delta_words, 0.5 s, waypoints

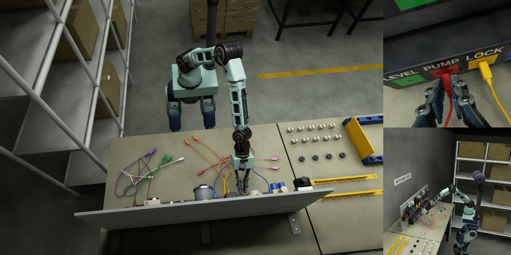R 212 1092 326, 6 79 -61, -100 0 -10, 13. Base. Camera 1164, -3 85 53, 100 3 0

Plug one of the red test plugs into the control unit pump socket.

R right 2 down 1 near 23 tipaway 0 close 13 B500500500
